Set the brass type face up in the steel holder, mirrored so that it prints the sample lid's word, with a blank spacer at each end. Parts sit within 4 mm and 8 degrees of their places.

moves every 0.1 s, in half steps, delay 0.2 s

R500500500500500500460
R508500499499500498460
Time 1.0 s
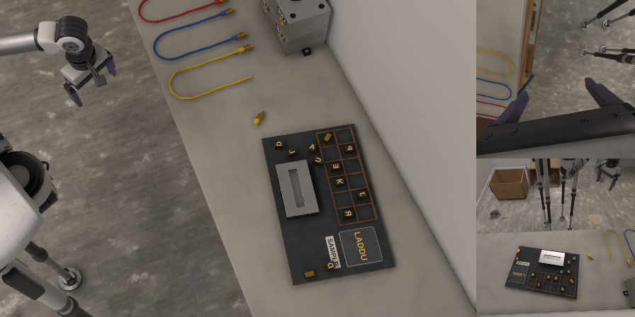C565 R398829455500600501436500423110e312795445

R519500500496498495460
R542498498492498490500
R569498496489498487460
R592498495489498487460
R604500494488496485465
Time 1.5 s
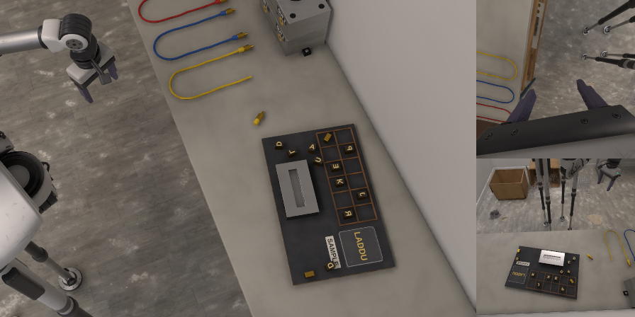C565 R404829455504600497436501423073e314795447

R609498495488496485500e577516553
R609498495488496485500e582528556
R611500494489496483500e581526547
R611500494489496483500
R609502495489496483500
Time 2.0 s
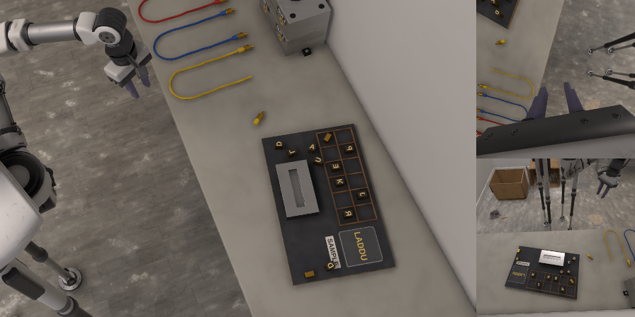C565 R431829453517598487439500421033e333797459

R609510495490496484500
R611522494490498484500
R611534494489498483500
R609542497489496483500
R609546497489496483500
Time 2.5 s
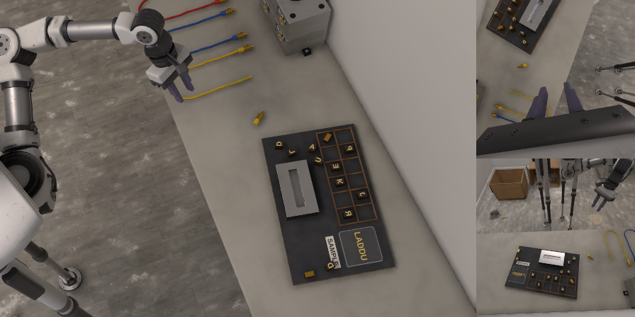C565 R459832451530593478441500419033e353801467

R609548495489496483500
R609550495489496483500
R609550495489496483500
R609550495492496484500
R609550497492496484500
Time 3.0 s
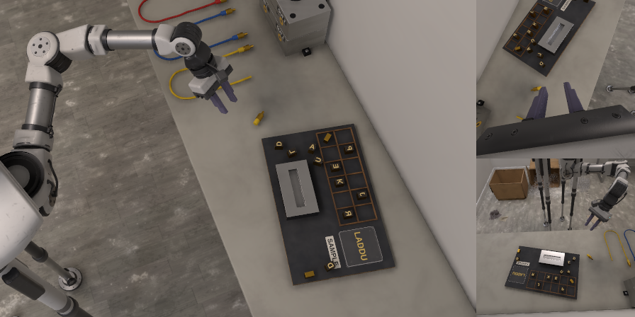C565 R487844449543585470443499418033e372812470

R609548497491496482500
R607550497489496483500
R607548497489496483500
R609550497491496482500
R609550497491496482500
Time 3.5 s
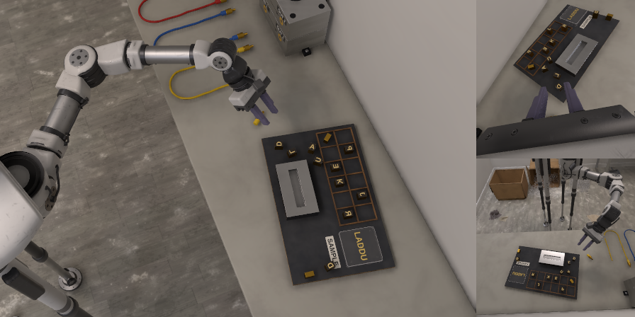C565 R515856448555575464446499416033e392825469

R609548497491496482500
R608546499491494482500
R597546499491494482500
R581540501492496484500
R558530501495496485500
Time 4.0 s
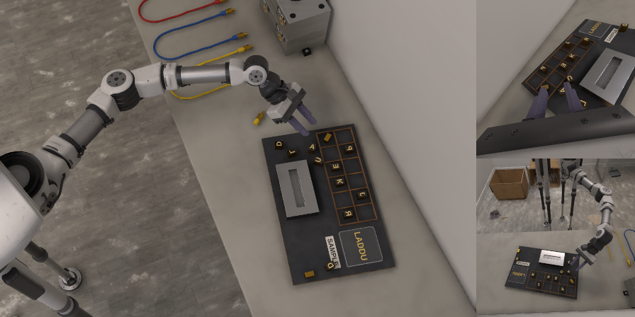C565 R543869446566563459448499414033e413838459

R539520501496496489500
R520512503
hold
R501500502
hold
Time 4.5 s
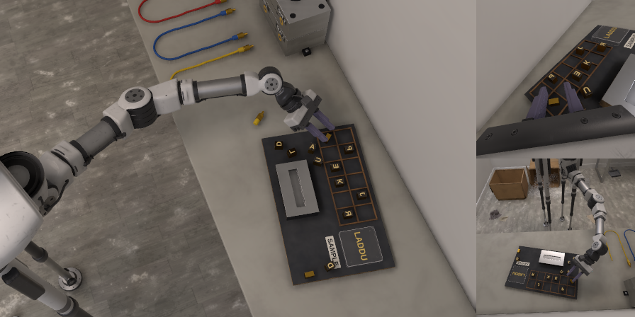C565 R555875445572555458450500413033e424846450

hold
R501502502
R504512505
R508522510
R509530512501502497500
R509532512
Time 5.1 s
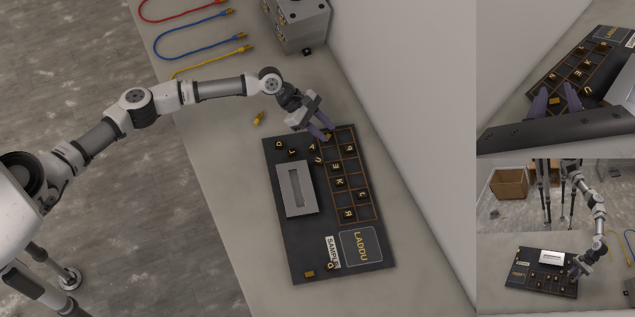C565 R555876446572555458450500413033e424846449

R505530509
R504524505
R501522502
R501520502
R500514500
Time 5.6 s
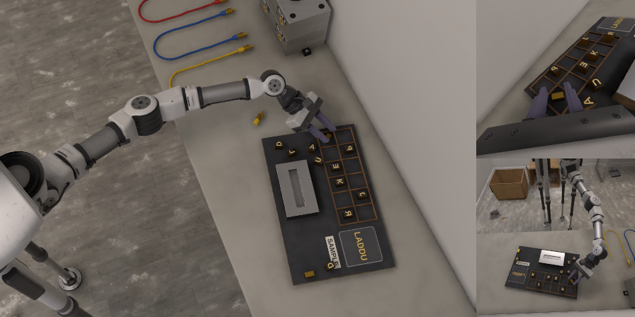C565 R556883448573554458449501414033e428849446

hold
hold
hold
R500500500500500500478
hold
hold
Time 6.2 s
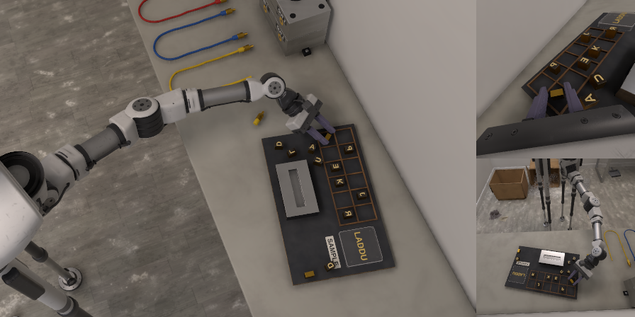C565 R556886448573554458449501414033e428851445

hold
hold
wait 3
R500482500
R499462498
R496442489500508500500
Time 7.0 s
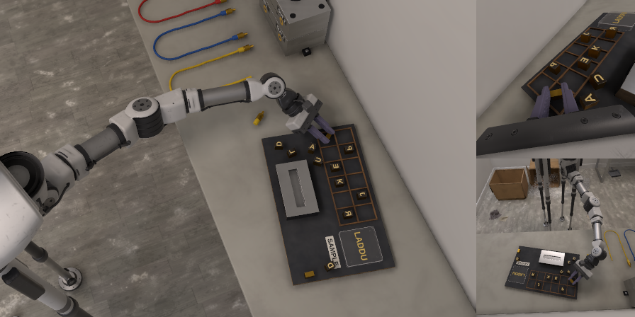C565 R556886448573554458449501414023e428851445

R489436474500520500500
R479448448500530500500
R469470426500538500500
R460488408498542501500
R455496399498542501500
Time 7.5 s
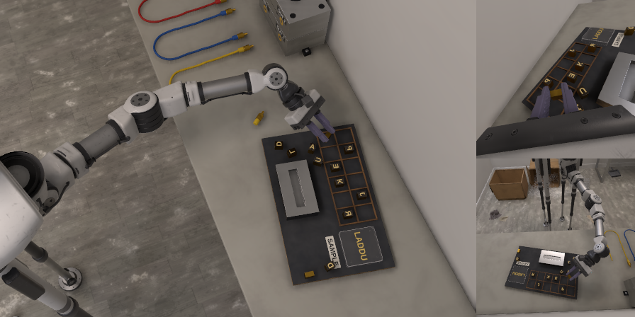C565 R553873441566554448437501422023e428845446

R454500395498542501500
R454500395500542500500
R456502395500542500500
R457504399500542500500
R462508414498542501500
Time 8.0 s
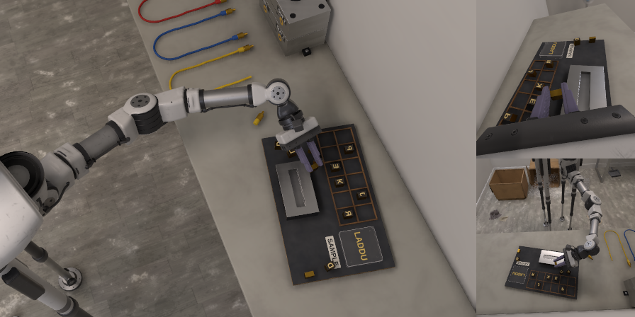C565 R542872415542554427413501450023e428847446

R469512431498538501500
R479510452498528501500
R487506471500520500500
R493504488
hold
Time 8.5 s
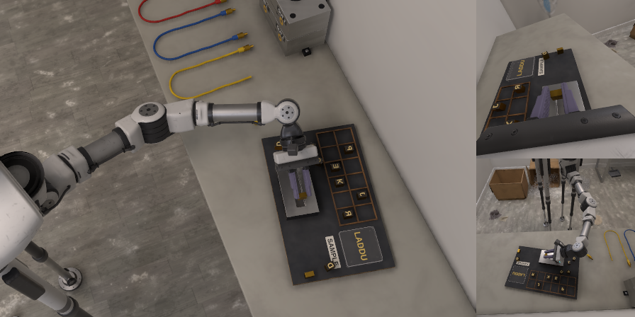C565 R534874397517554417402500479023e433849440

R500502500
hold
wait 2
R500500500
R501504497
R502506493
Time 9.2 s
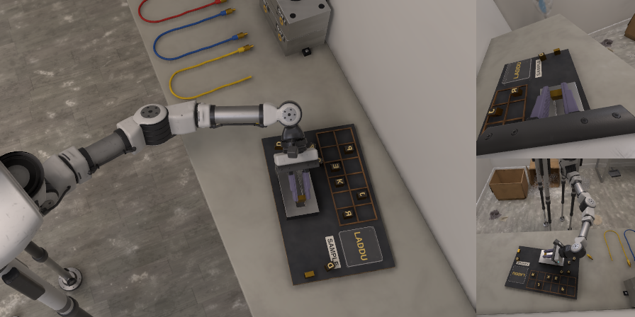C565 R533875396515554417402500482023e434849438

R502510493
R501510496
R501512497
R501510497
R500510500
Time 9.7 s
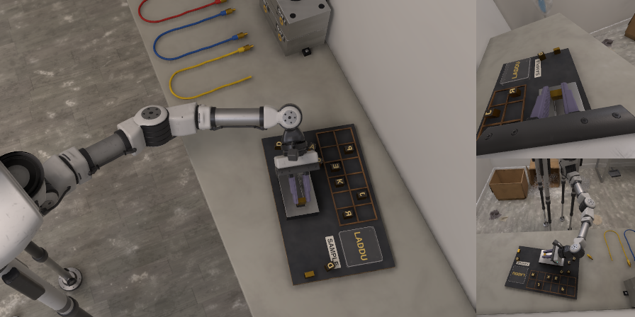C565 R533877395515554417402500482023e435850438

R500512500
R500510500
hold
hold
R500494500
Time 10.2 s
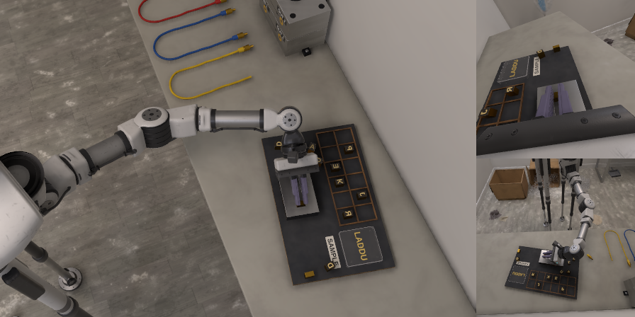C565 R534879394515554417402500482011e435851437

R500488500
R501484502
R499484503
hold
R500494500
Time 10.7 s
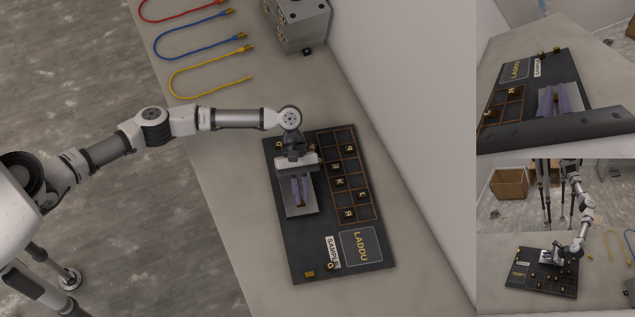C565 R534877395515554417402500482011e435850438

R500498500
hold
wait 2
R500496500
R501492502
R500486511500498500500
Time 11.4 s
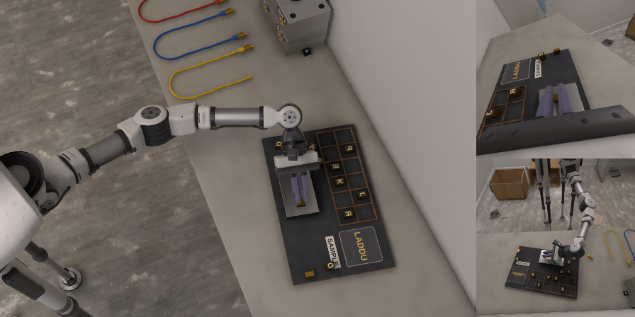C565 R533876395515554417402500482011e434849438

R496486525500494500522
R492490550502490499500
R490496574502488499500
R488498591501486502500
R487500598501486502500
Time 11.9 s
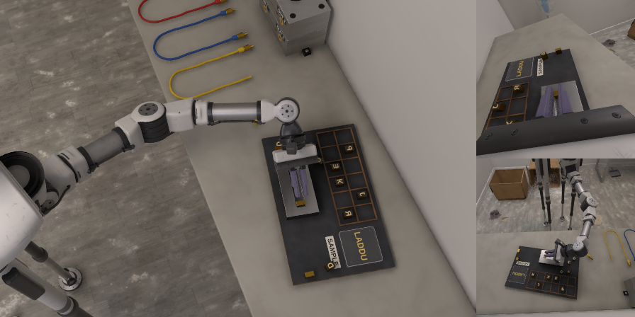C565 R533873400518554418402501478011e432848441

R487506598500488500500
R488512598500488500500
R488522585500486500500
R491528569500488500500
R494528547501490502500
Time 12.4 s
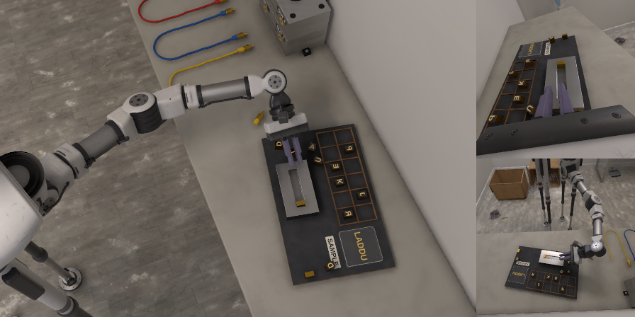C565 R530874424528554421406500467020e427847447

R498520529
R498510513502496499500
R499504503
R500502500500500500500
hold
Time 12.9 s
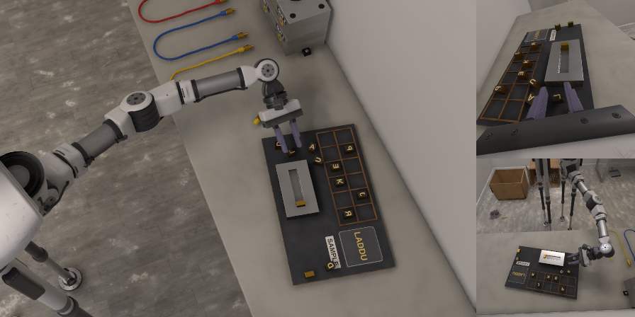C565 R529879436533555423408500460033e425849449

hold
hold
hold
R502506499
R506514498
R506522498500498500500
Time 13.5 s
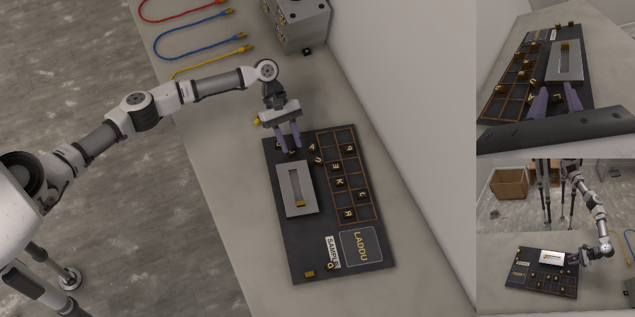C565 R528880436533555423408500460033e425849449

R504524499
R501522502
R500518500
R500512500
R500508500
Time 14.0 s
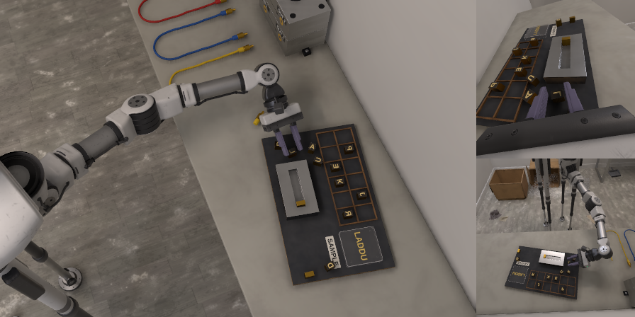C565 R529884435534555423409500460033e426851447

hold
hold
R500500500500500500478
hold
hold
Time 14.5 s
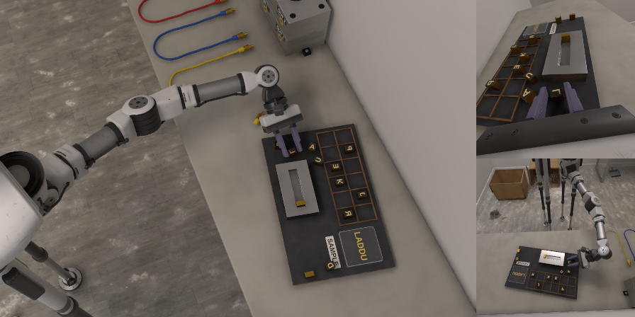C565 R529886435534555423409500460033e426851447

hold
hold
hold
R500482500
R499462498
R502440487500504500500
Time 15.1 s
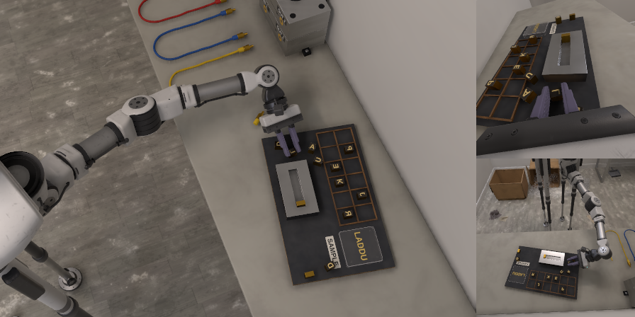C565 R529886435534555423409500460023e426851447

R502434470500508500500
R506446440500514500500
R509468414500516500500
R511488394500518500500
R511500388500518500500
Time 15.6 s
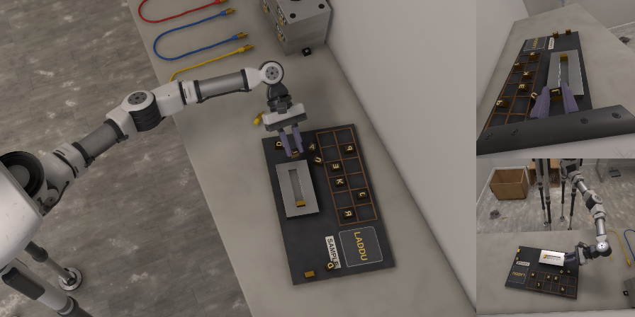C565 R530873427529555422406500466023e427846447

R509508401498516501500
R509512418500516500500
R505510443499512498500
R502506465499508498500
R501504485
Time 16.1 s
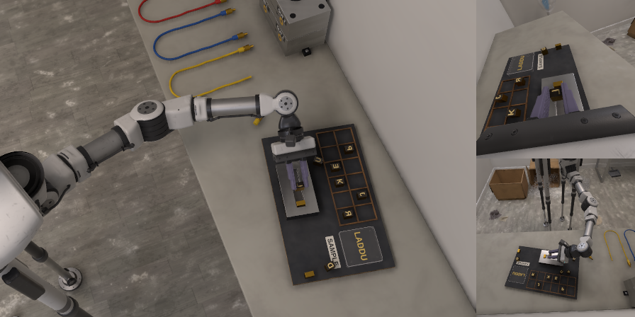C565 R532874402517555418402500480023e433848441

hold
R500502500
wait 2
R500502500
R501506496
R502510493501500502500
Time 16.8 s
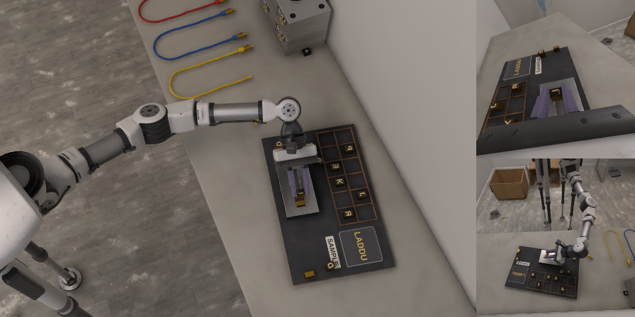C565 R533875399515555418402500482023e434848439

R502510493
R501510496
R499510498
R500510500
R500510500
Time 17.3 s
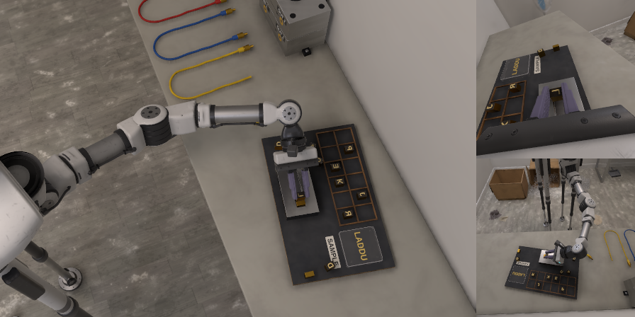C565 R533877398515555418402500482023e434849438

R502510499
R501510497
R501510497
R499512498
R501512496
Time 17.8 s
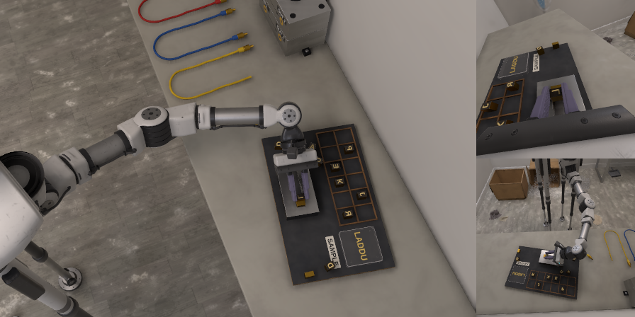C565 R533879398515555418402500482023e434851438

hold
hold
R501502497500500500510
hold
hold
R501502496
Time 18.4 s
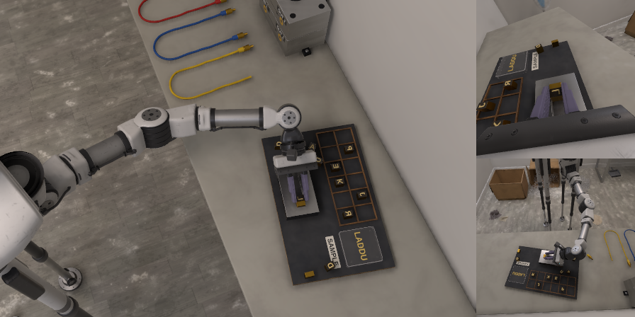C565 R533882398515555418402500482023e434851438

hold
hold
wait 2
R500488500
R501474502
R501460508500492500500
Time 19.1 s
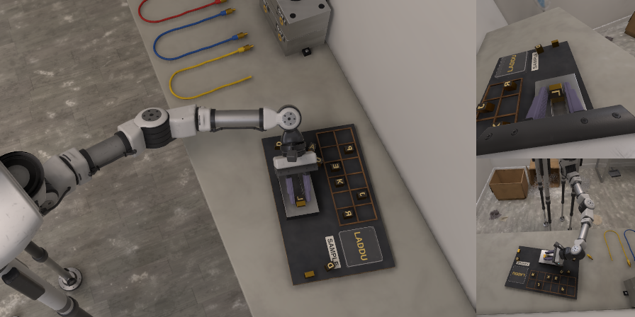C565 R533882397515555418402500482033e434852437

R504458516500482500500
R506468530500472500500
R511484543500466500500
R513494553499462498500
R514498557497462499500
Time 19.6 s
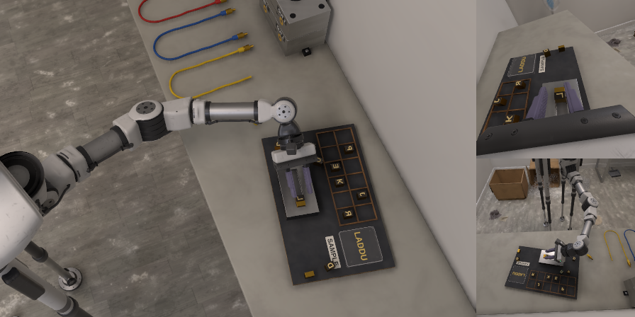C565 R534874400524555420404500471033e430850443

R513500559498462501500
R515502560500462500500
R515500560500460500500e460492531
R513498561500460500500
R513500561500462500500
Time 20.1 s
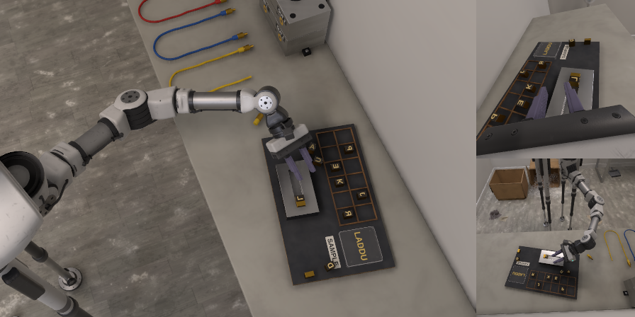C565 R537873413547555431417499444033e419852452

R515502560500462500500
R515506558500460500500
R512512557500460500500
R510522552500462500500
R509530543500466500500
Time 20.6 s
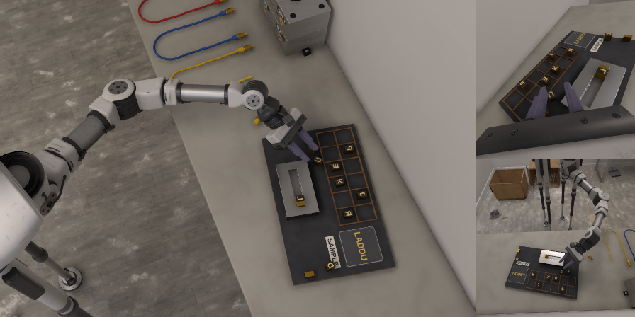C565 R542873430569555454445500417033e411849459

R506526528500474500500
R504518516500484500500
R501510508500492500500
hold
R500502500
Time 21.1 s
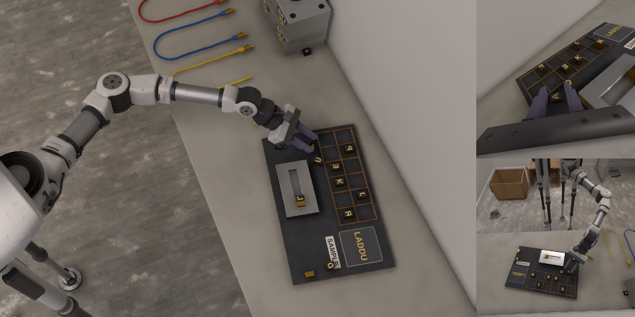C565 R544879440579555473468500405033e407845461

hold
hold
R503506503502498499500
R506514506
R506522504
R503524503
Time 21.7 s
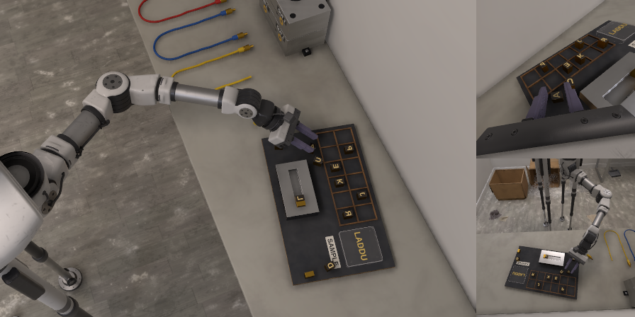C565 R544880440580555475470500405033e407845461

R501524502
R501518502
R501512502
R500506500
hold
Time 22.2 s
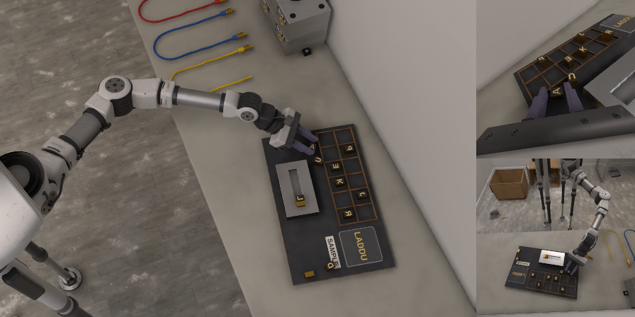C565 R545886441580555475470501405033e408848460

R500502500
hold
R500500500500500500478
hold
hold
hold
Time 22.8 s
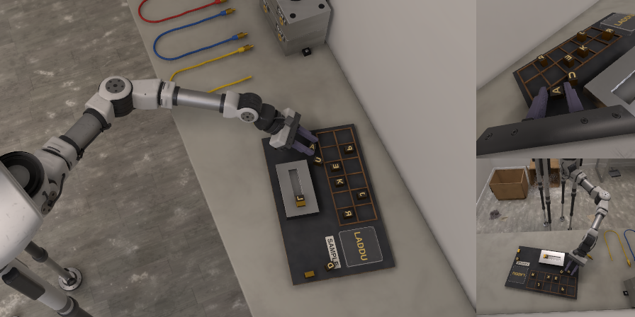C565 R545886441580555475470501405033e408849460

hold
hold
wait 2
R500482500
R500464500
R498442494500508500500
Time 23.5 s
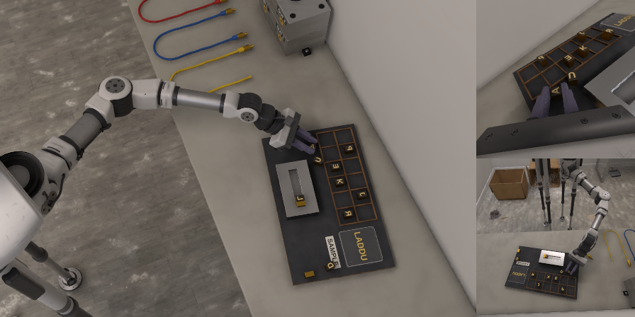C565 R545886441580555475470500405023e408849460

R495434487500518500500
R491446476500528500500
R488468462500534500500
R485486452500538500500
R484494449500540500500
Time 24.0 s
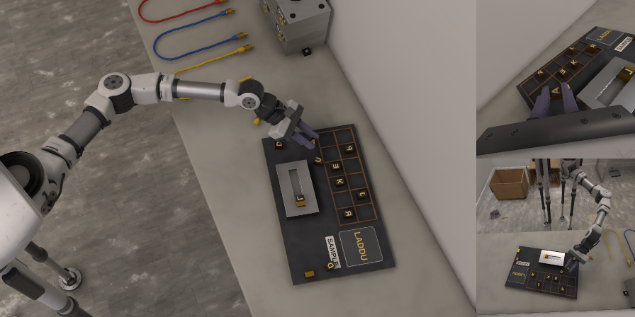C565 R543873437575555464457501410023e409845461

R484500449500540500500
R483500447500540500500
R484500449500540500500
R484500449500540500500
R484502449498538501500
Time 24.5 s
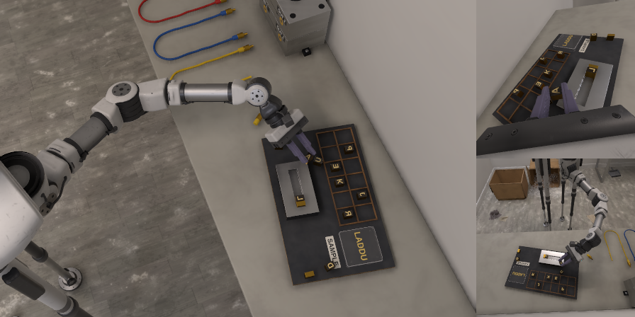C565 R539872426561555443431501428023e414849456

R484500449498538501500
R482502449500538500500
R482504451500540500500
R484508457500538500500
R489512464500534500500
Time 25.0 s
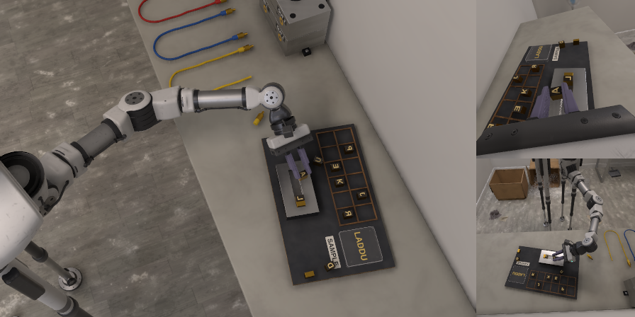C565 R535872412537555425410500456023e424849449

R491510476500526500500
R495506485500518500500
R498502494
R499502498
hold
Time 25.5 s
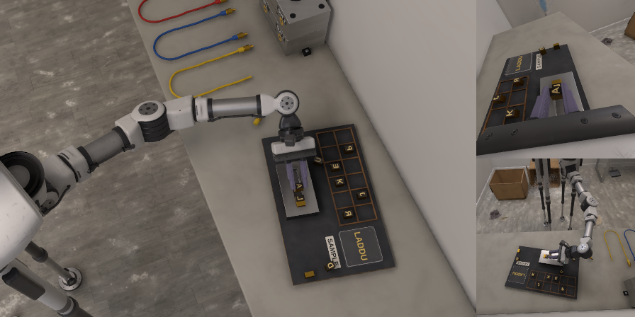C565 R532875404515554417402500482023e433847440

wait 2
R500502500
R499506498
R501510496
R501512496
R501512496
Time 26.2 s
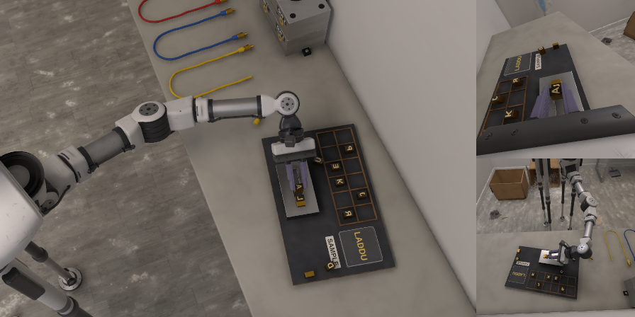C565 R532875404515554417402500482023e433848440

R499512498
R500510500
R500510500
R501510497
R501512497
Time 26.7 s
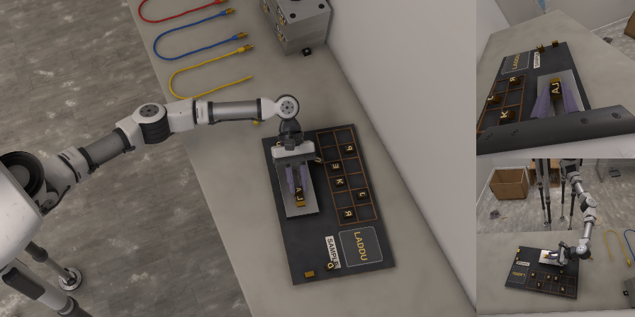C565 R532878403515554417402500482023e433849440

R501512497
R499510498
R499508496
R499506498
hold
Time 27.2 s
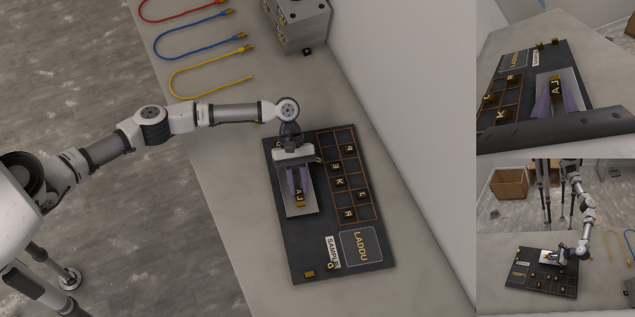C565 R532881403515554417402500482023e434851439

hold
R500504500503502501510
hold
hold
R500504500500500500500
hold
